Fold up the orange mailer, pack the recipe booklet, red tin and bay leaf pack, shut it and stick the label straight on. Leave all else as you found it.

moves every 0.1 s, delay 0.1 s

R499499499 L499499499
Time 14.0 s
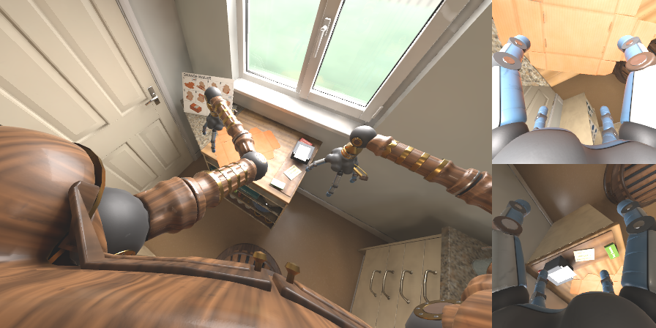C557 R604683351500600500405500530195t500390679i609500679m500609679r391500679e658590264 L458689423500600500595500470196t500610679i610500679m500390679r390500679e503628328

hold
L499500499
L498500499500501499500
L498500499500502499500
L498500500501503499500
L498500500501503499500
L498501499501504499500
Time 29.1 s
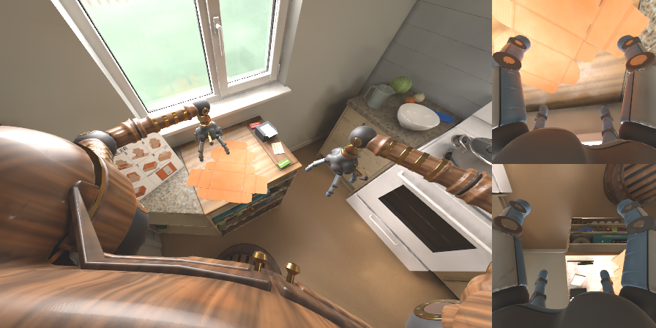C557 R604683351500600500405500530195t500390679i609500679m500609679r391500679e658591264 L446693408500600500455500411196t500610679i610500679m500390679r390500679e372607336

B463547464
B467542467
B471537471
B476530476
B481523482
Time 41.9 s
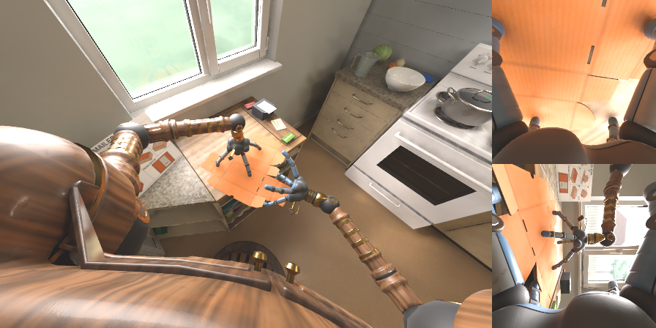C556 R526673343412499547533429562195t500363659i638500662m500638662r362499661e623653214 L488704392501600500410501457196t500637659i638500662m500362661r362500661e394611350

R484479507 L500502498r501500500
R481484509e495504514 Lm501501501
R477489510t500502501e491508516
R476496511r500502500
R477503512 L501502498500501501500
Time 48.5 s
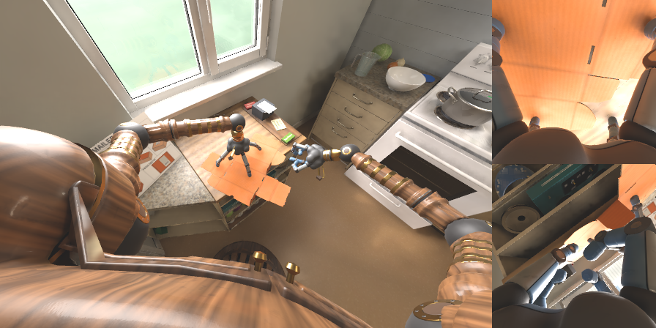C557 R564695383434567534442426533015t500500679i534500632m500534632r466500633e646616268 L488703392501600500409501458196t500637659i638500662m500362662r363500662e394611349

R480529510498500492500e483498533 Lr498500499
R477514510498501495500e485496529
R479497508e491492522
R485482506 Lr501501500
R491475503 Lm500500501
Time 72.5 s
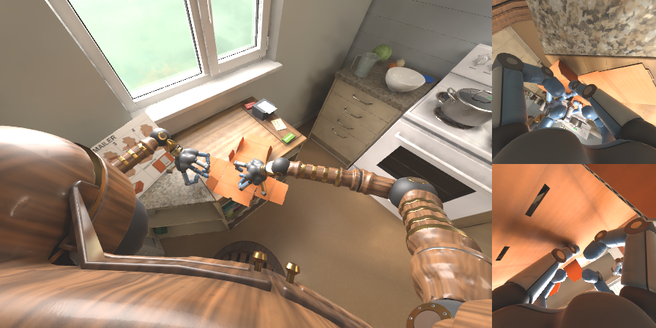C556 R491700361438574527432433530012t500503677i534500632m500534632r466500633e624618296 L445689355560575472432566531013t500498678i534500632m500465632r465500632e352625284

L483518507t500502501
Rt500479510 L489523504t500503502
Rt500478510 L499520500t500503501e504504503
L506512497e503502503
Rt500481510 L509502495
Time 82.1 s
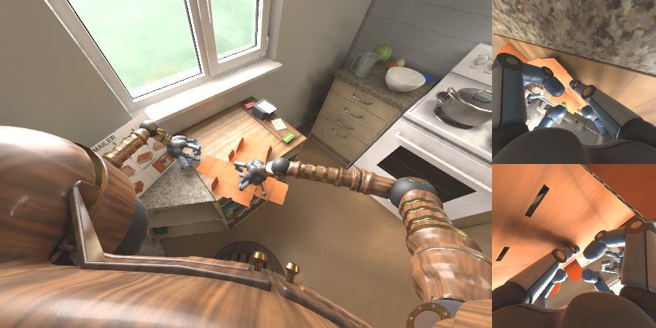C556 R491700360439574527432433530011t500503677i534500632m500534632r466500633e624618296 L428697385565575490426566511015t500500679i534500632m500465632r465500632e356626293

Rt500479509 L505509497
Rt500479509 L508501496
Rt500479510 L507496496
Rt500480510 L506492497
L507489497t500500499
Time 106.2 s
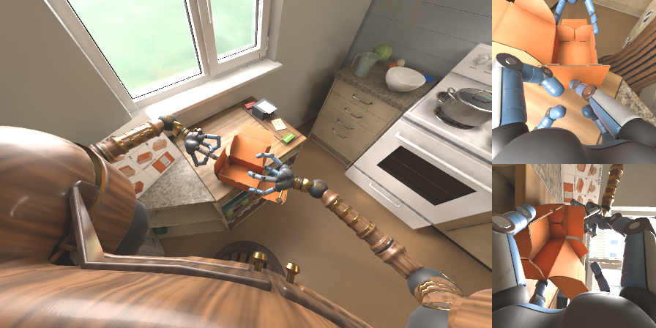C557 R510670349408510539521430568150t500400678i572500679m500569679r394504677e631647235 L460674371575558468510443419015t500500679i534500632m500465632r466500632e353612306

L516498478496501489500e506520489
L519502485496501489500
L519507490495501490500
L518510493496500492500
L516515493498500495500t500503501
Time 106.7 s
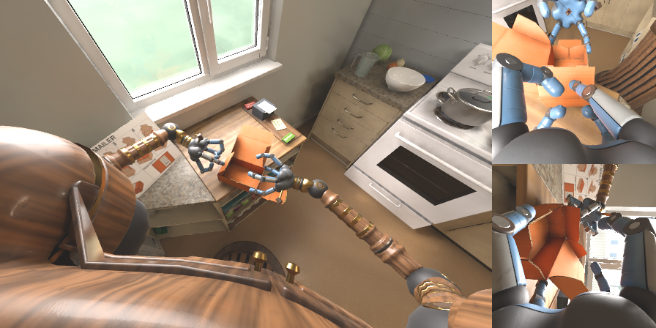C557 R510670349408511539520430568150t500400678i572500679m500569679r395504677e631647236 L469675363584540463497435424014t500499678i534500632m500465632r466500632e358624302

R500500499 L513518493
L509515495502500506500
L504511497506500513500e492482510
L502508499510500515500e489476512
L502507501513501513500e490478510
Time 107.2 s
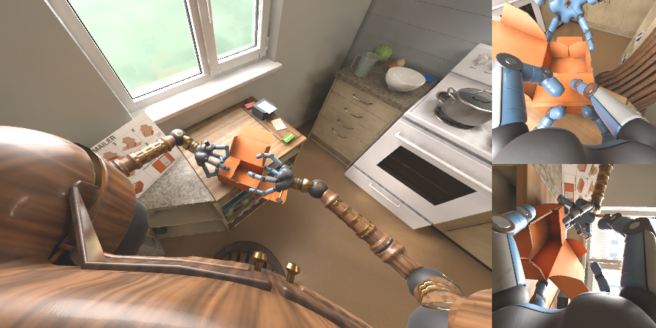C557 R510671349408511539520430568150t500400678i572500679m500569679r395505677e631647236 L473683361580548465502439421018t500502679i534500632m500465632r466500632e357621304

L503507502515502510500t500499500
L503506504517502507500t500499500
L502505506519502505500
L502505506519503505500t500495497
L503504505519503505500t500493497
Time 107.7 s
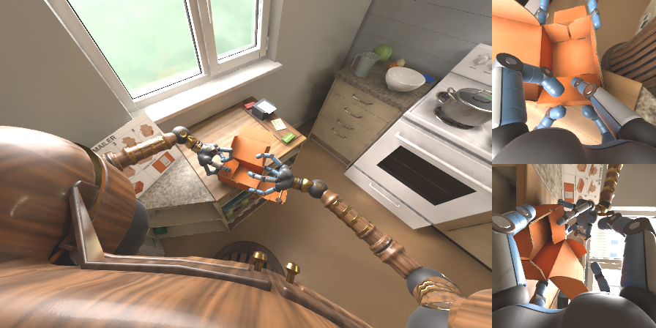C556 R510670350408510539521430568150t500400678i572500679m500569679r394506677e630648236 L474687364571568480506466406021t500506681i534500632m500465632r466500632e354616304

L503504505519502505500t500493496
L502504505518502506500t500494497
L501504505518501507500t500495497
L502504504517500508500t500495497
L502503503516499509500
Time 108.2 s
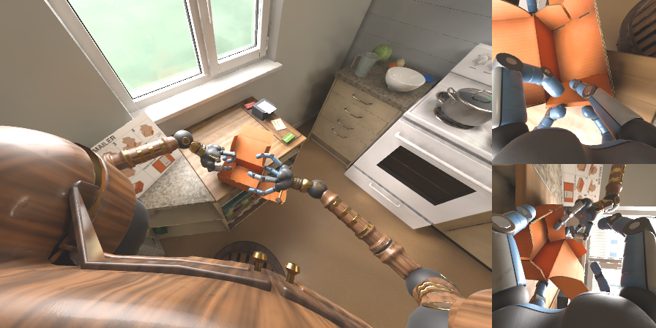C556 R510670350409510539521430568149t500400678i572500679m500569679r394506677e630648235 L475690368562578502504500400016t500500679i534500632m500465632r466500632e351613302

L502503503516499510500
L502503503516498511500
L501502501513496513500t500498499
L500501500509493515500
L500501500507492515500t500499500
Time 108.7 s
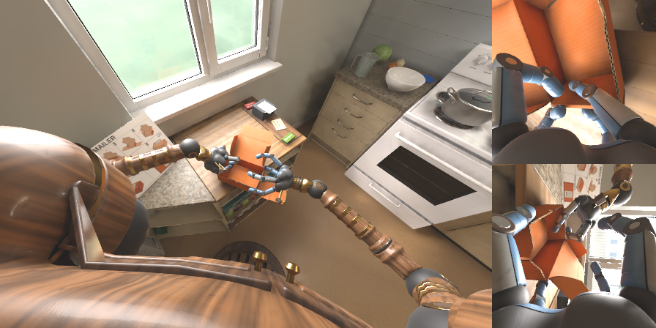C556 R510671350409510539521430568149t500400678i572500679m500569679r394506677e630648235 L475692370544586526505527404014t500498678i534500632m500465632r465500632e354618302

L501501500506492514500
L500501499506493513500
L500501499505494511500t500499500
L500501499504495510500t500500499r502501499
L500501499504495510500t500500499
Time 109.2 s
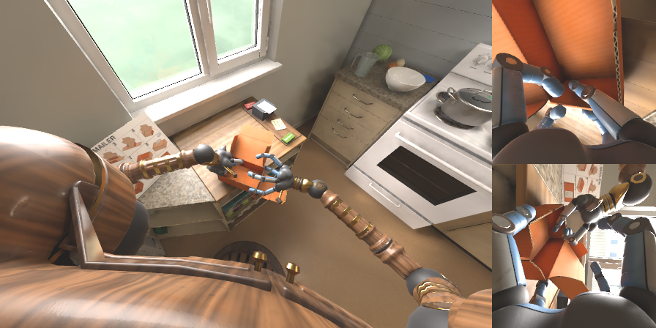C557 R510671350409510539521429568150t500400678i572500679m500569679r394506677e630648235 L473693371521590539509538408014t500499679i534500632m500465632r464499633e362625307

L500501499505494512500t500497498e521509522
L499501499505493513500t500500499r503501499
L500500498503495509500t500501500
L500501498r504501497
L500504498500500500500t500498499r505501497
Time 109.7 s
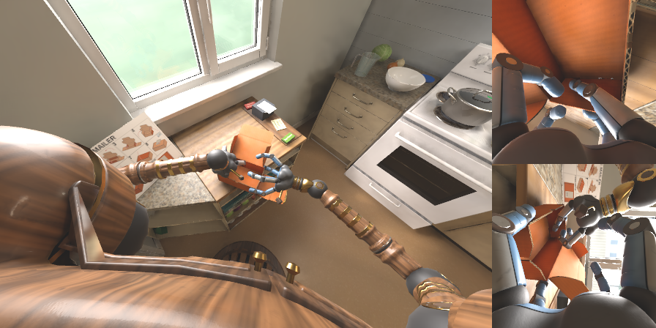C557 R510671349408510539521429568150t500400678i572500679m500569679r394506677e630648235 L472693372503588547510546412016t500501678i534500632m500465632r462499634e369629314

L499507498499501498500t500500501r506501496
L500508499498501497500t500500501
L500509499498501497500t500499500r506503497
L500508499t500500501r507504498
hold
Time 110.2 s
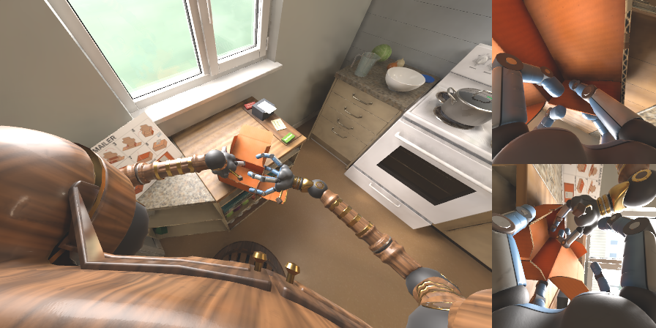C556 R510671350408510539521429568149t500400678i572500679m500569679r393506677e630648236 L472695372508589545510544411015t500499678i534500632m501465631r464498631e366628312

Lm499501502r506505499
hold
L501506499500499500500t500503501m499501503
Lr506506499
Lt500501500m499501503
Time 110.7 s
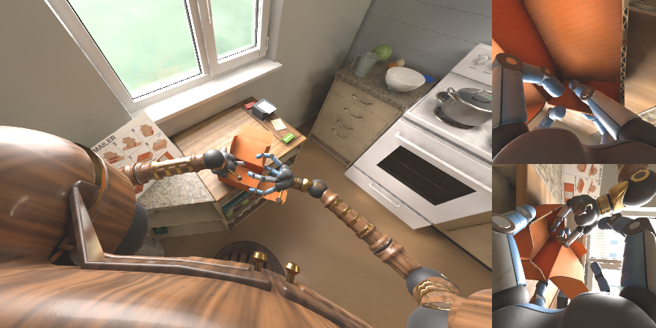C556 R510671350408510539521429568149t500400678i572500679m500569679r393506677e630648236 L472695372509589545509544411015t500500679i534500632m501465630r465499631e366627312

L501505498t500501500r506506500
L501501498499500498500m498501504
R499499500 L501497499498501496500
R493499507 L495497506r506505499
R487499516e489506519 L489498515r506503498
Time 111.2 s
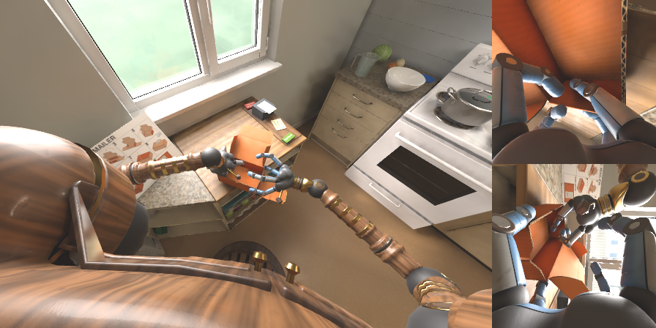C556 R509670351408511538520430568150t500399678i572500679m500569679r394506677e630647238 L471694373513590543509542410017t500503680i534500632m499467634r466503633e363625310

R482499523500501501500e484507526 L485499523500500500500m500499501r505502498
R479499526e482507528 L482500526t500497498m501499499
R478499527e481507529 L481500526m501499498r504501497
R478499526501502501500e480507527 L482499526t500496498r504500497
R481499522e481506523 L484499523t500497499
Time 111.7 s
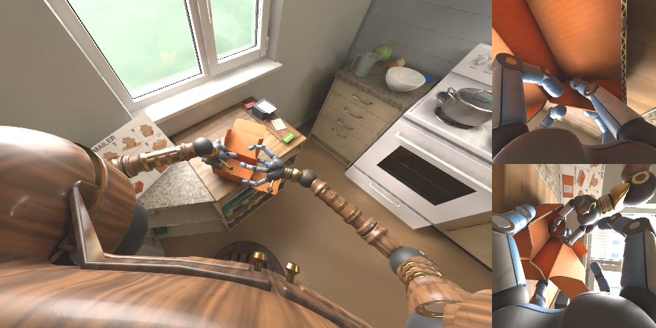C557 R499670365409511539520430568150t500399678i572500679m500569679r394505677e624649253 L462694387514590542509541409017t500502679i534500632m500466633r466503633e359619310

R485499518e483506518 L487498518500500500500t500497499r504499497
R491499510e487506510 L494497510499501497500t500496498
Re492505502 L500497502498503494500t500496498r503499497
R499499499 L502496498496505491500
L503496498495506489500r502499498
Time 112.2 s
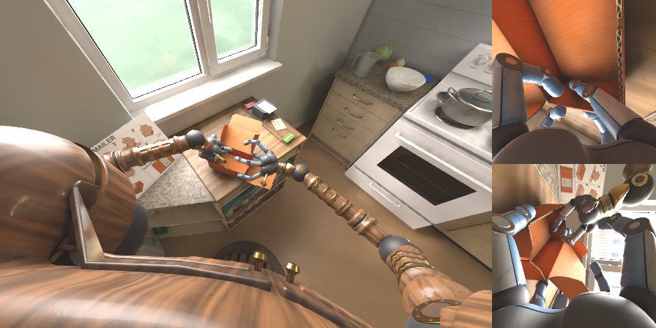C557 R495670370409511540521429568150t500400678i572500679m500569679r394505677e620649258 L458693392524590537507537407014t500499678i534500632m500465632r467501631e356614309

L502496498494506487500t500498499
L502495498493506487500r501499499e491485499
L500490498490505487500
L499486497488503488500
L498483497486502489500t500501500
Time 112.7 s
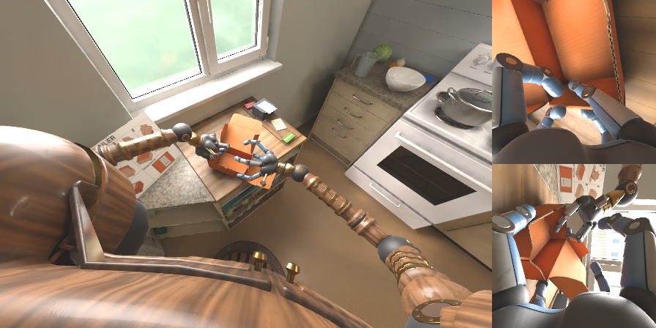C557 R495670370409510540522430568150t500400678i572500679m500569679r394505677e620650258 L460689391548586520505520402013t500498678i534500632m500465632r468500630e351606308

L497484496485502489500r499500501
L495484496484500491500r498500502
L494485496483498493500
L493485496482498494500t500501501
L493485495482498495500
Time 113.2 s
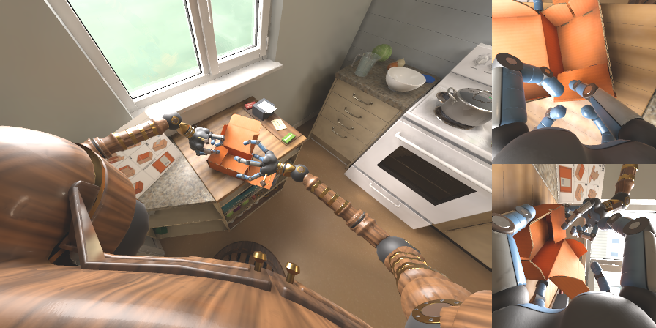C557 R495670370409510540522430568150t500400678i572500679m500569679r394505677e620650258 L457681388561579495508488401015t500499678i534500632m500465632r466500632e352605310

L493486496482497495500
L493487499482497496500e508497516
L492490504482497497500e511495522
L491492508483497498500
L493494508486497499500
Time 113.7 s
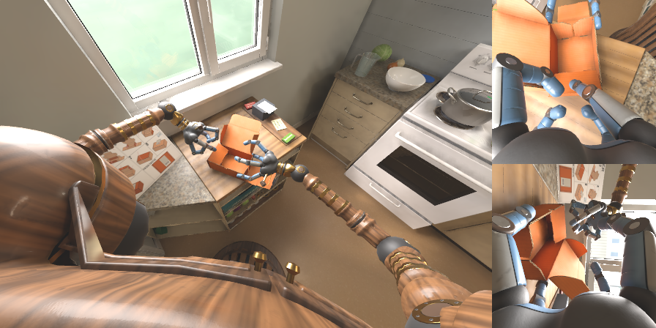C557 R495670370409510540522430567150t500400678i572500679m500569679r394505677e620650257 L453675389567570474512456411015t500500679i534500632m500465632r466500632e355603318

L495495506490497500500
L498496502495499500500
hold
L501499498500500500500
hold
Lt500501501i500500501
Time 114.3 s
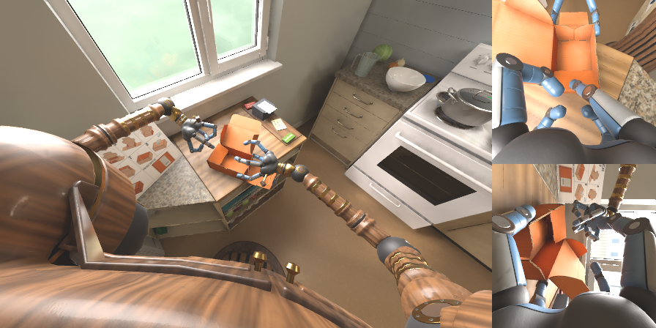C557 R495670370409510540522430567150t500400678i572500679m500569679r394505677e620650257 L451673391568567470514448416015t500500679i534500632m500465632r466500632e357603321

Lt500516506i504500513m500496513r495500513
Lt500552512i524500537m500476537r476500537
Lt500580508i555500546m500445546r444500546
Lt500588495i569500532m500431532r431500532
hold
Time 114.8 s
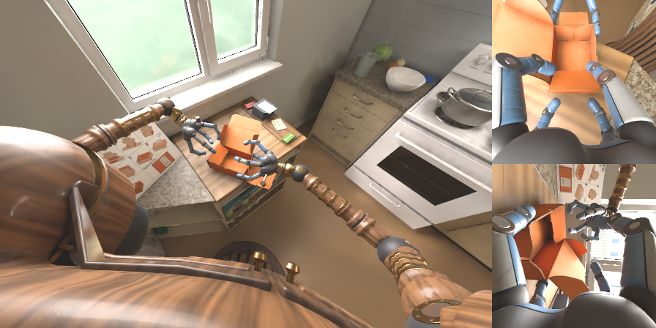C557 R495670370409510540522430567150t500400678i572500679m500569679r394505677e620650257 L451673390568567470514448416141t500577690i583499680m500417680r417500680e357603321

Lt500528491
Lt500512494i508501498m500492498r492500498
Lt500506497
Lt500505498
Li501500500
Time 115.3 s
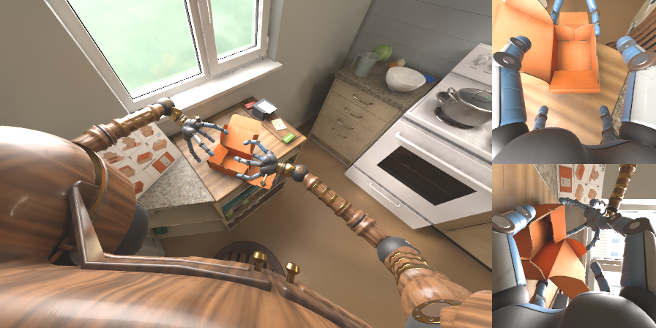C557 R495670370409510540522430567150t500400678i572500679m500569679r394505677e620650257 L451673390568567470514448416196t500610679i609500679m500391679r391500679e357603321

L500499498501501500500t500487500i494500500m500506500r506500500
L500498498502503499500i489500500m500512500r511500500
L500497498504505498500t500488500i488500500m500512500r512500500
L500496497506506498500t500494500i489500500m500511500r511500500
L500496496508508498500t500495500i489500500m500512500r512500500
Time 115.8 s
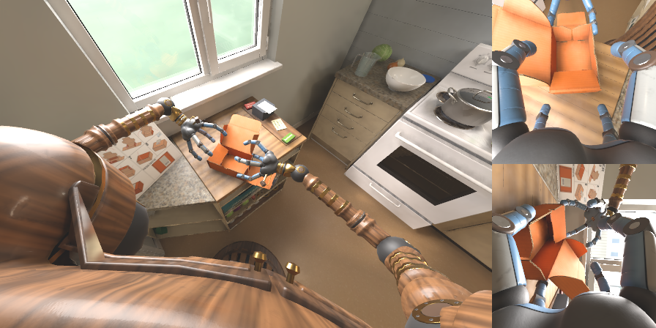C557 R495670370409510540522430568150t500400678i572500679m500569679r394505677e620650257 L451673390567567469507452412172t500596679i596500679m500404679r404500679e357603320

L500496496509509498500t500496500i489500500m500512500r512500500
L500495497509509497500t500495500i489500500m500512500r512500500e501499502
L500495497509510497500t500493500i489500500m500512500r512500500
L499495496509510498500t500492500i489500500m500512500r512500500
L499496496509509498500t500492500i489500500m500512500r512500500
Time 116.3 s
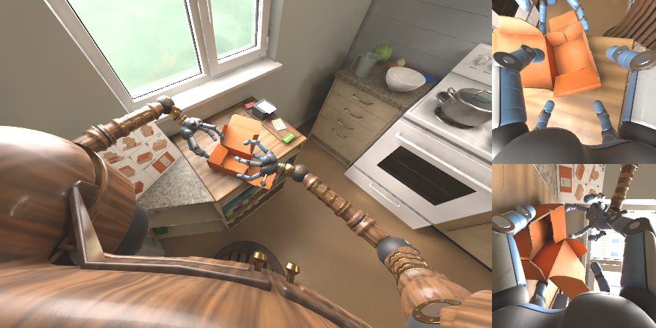C557 R495671370409510540522430568150t500400678i572500679m500569679r394505677e620650257 L451671389565569468488468406144t500586679i580500679m500422679r422500679e357603320

L499496496509509497500t500491500i488500500m500512500r512500500
L500495496508510497500t500491500i488500500m500512500r512500500
L500495496508510497500t500491500i488500500m500512500r512500500
L500496496509509497500t500491500i488500500m500512500r512500500
L500496496509509497500t500489500i488500500m500512500r512500500
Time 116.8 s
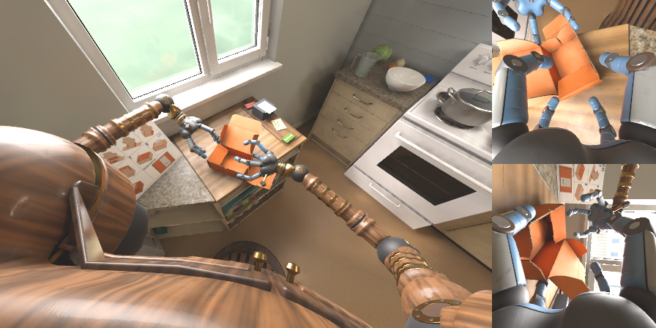C557 R495670370409510540522430568150t500400678i572500679m500569679r394505677e619650257 L450669387564571469470486406113t500573679i563500679m500440679r439500679e356605318

L500495496509510497500t500488500i488500500m500512500r512500500e500498502
L500495496509510498500t500488500i487500500m500512500r512500500
L500495496509509498500t500488500i488500500m500505500r505500500
L500496496509509497500t500487500i494500500m500505500r505500500
L500496496509510497500t500487500i496500500m500504500r504500500
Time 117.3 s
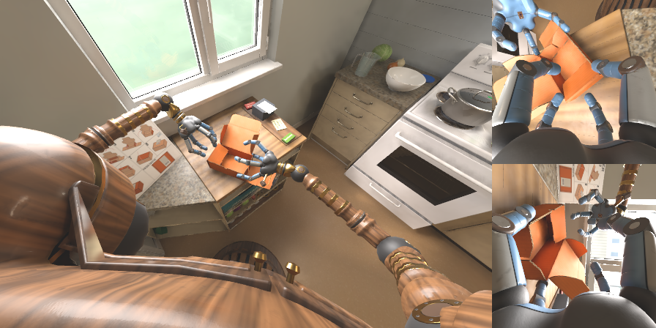C557 R495670370409510540522430568150t500400678i572500679m500569679r394505677e620650257 L449667386562573470453504412081t500554679i546500679m500453679r453500679e355605316

L500495496509510497500t500498499i496500499m500505499r505500499
L500495497508509497500t500497498i491500497m500510497r510500497
L499496496508509497500t500499500i499500500m500501500r501500500
L500496496509510498500t500494499i497500499m500503499r503500499
L500495496509510498500t500493499i495500499m500505499r505500499
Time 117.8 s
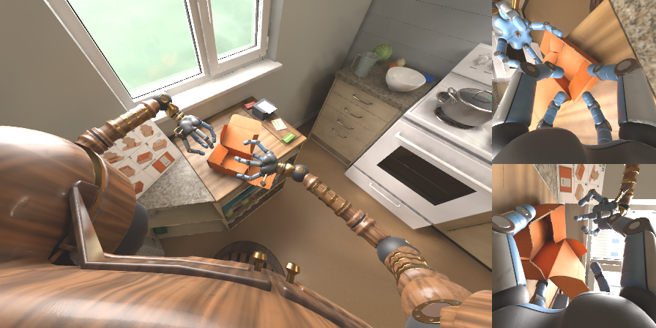C557 R495670370409510540522430568150t500400678i572500679m500569679r394505677e620650257 L449665385560574471438520424067t500546678i541500678m500459678r459500678e355606314

L500495496509509497500t500500501i503500501m500497501r497500501e499499499
L499495496509509497500t500501501i502500501m500498501r498500501
L499495496509509497500t500501502i506500502m500494502r494500502
L500496496509510497500
L500496496509510498500t500499500i502500500
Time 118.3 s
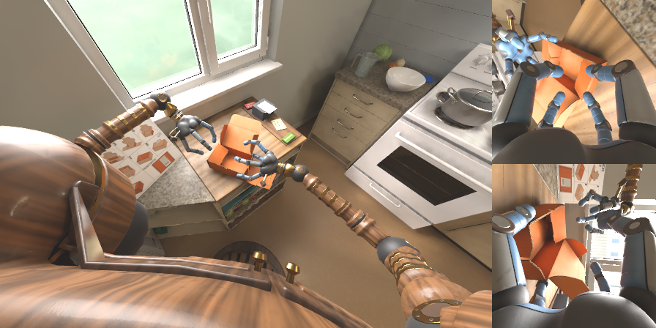C557 R495670370409510540522430567150t500400678i572500679m500569679r394505677e620650257 L448663383560576473427536442067t500544679i543500679m500457679r457500679e354607312

L501500498509509499500
L504507502509509500500
L506515505508507502500
L508522508506504505500e508500514
L508522509504501506500
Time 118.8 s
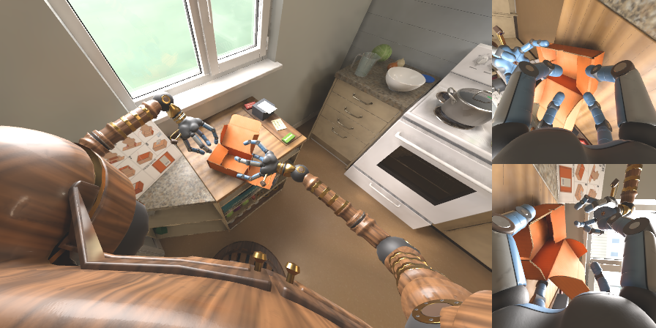C557 R495670370409510540522430568150t500400678i572500679m500569679r394505677e620650258 L450670386554581476419542458068t500543679i543500679m500457679r456500679e356608315

L506517508503500505500
L504510504502500503500
L502503500
hold
L500499499500499501500
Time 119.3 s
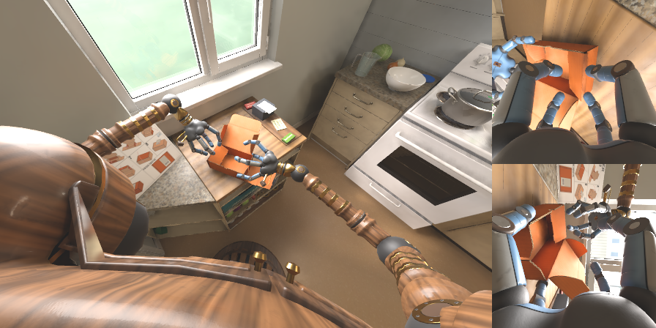C557 R495670370409510540522430567150t500400678i572500679m500569679r394505677e620650257 L451675388550584478417539460068t500543679i543500679m500457679r456500679e358608317

hold
hold
L503507498501500501500
L506514498501500502500
L507517498501500503500
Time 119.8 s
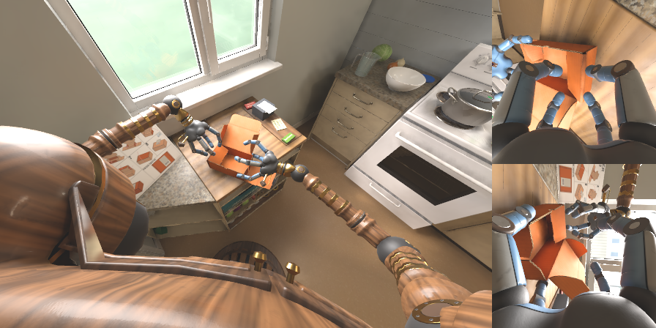C557 R495670370409510540522430567150t500400678i572500679m500569679r394505677e620650257 L452678388549585478417538459068t500543679i543500679m500456679r456500679e359609318

L506517499502500504500e506501507
L505513498504500507500
L505507497505500511500
L505505497506500513500
L505505497506500514500
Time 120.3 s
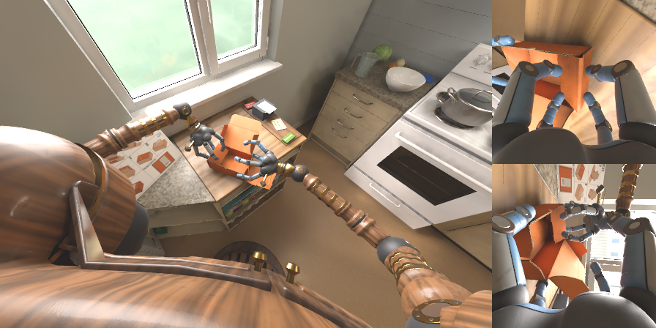C557 R495670370409510540522430567150t500400678i572500679m500569679r394505677e620650257 L454686388535592485412527462068t500544679i543500679m500456679r456500679e360607322

L505507497506500515500
L505508497507500515500
L504508497507500515500e511487521
L503508497506500514500e513488522
L503506498505500512500
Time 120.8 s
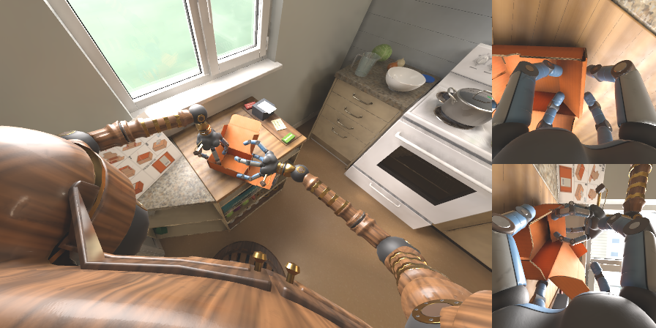C557 R495670370409510540522430567150t500400678i572500679m500569679r394505677e619650257 L455690388509600496407507464068t500544679i544500679m500456679r456500679e365600332

L503505498504500509500
L502502498503500505500
hold
L500499499
hold
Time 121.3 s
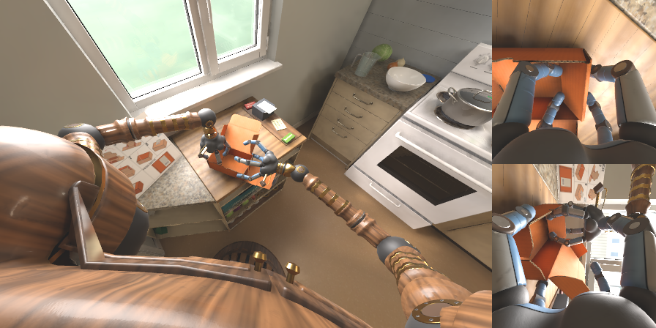C557 R494670370409510540522430567150t500399678i572500679m500569679r394505677e619650257 L456692387500600500407501464068t500544679i544500679m500456679r456500679e367599335

hold
L501500500500500502500t500497500m500501500r504500500
L501501501501500504500t500491500r509500500
L501502500502500504500t500488500r513500500
L500503500502500503500t500499500m499501500r506500500
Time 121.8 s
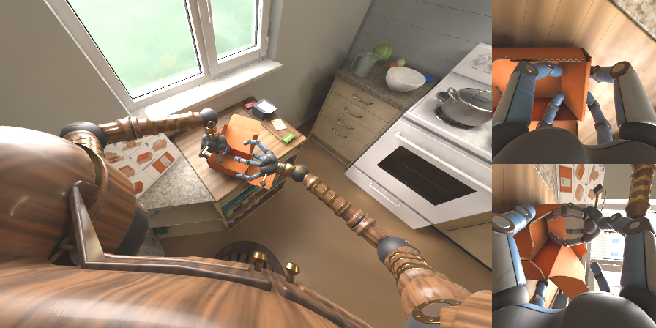C557 R495670370409510540522430568150t500399678i572500679m500569679r394505677e619650257 L455693388496600502407497464061t500538680i544500679m501457679r462500680e369598337

L499503499501500502500t500495496i488500496m499514495r510500495
L499502499501500502500t500488493i475500490m499527489r519499489
L499502500t500481490i469500486m499532485r527500484
R501499499 L499501499i479500490m499521490
L500500498t500487495i489500497m499511497r521499490
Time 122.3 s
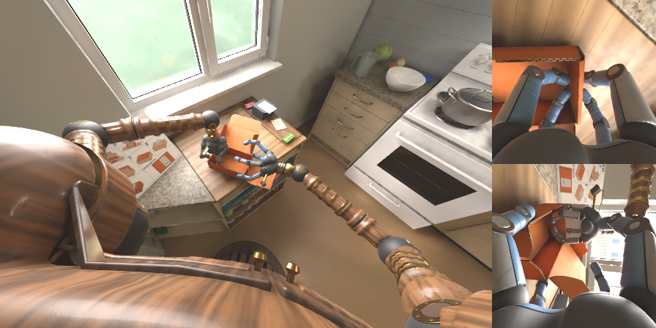C557 R495670370409511540521430568151t500399677i572500679m500569679r394505677e620650258 L454694389494600503407495464019t500522671i517500667m500484667r480502671e370598338

L500499498i498501501m499503501
L500498499499500499500t500492498i498502502m498503501
L500498499499500497500t500491497i495503499m498506498r515498493
L498498499497500493500t500491496i493503498m497507497
L497497499495500488500t500491496i492504497m497508497r515497492
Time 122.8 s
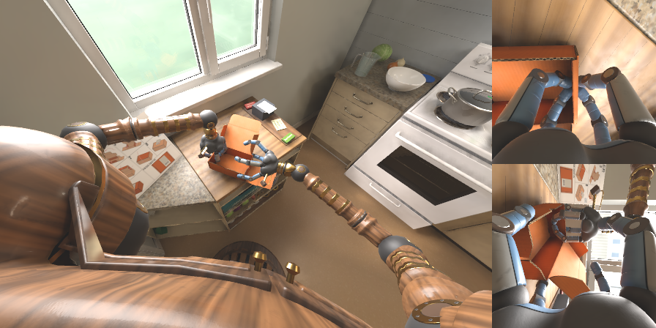C557 R495670370409511539521430568151t500399677i572500679m500569679r395505677e620649258 L453694389499600500407499464013t500517672i516499670m501485670r485502671e367599335

L496496500494500485500
L496497500493501485500i491505495m496509495
L497497501494500485500t500497499i497506499m495503499r507496497e492511484
L498497501494500485500t500499500i498507499m495502499r505494498
L498497500494500485500t500497498i494507496m494506496r508493496
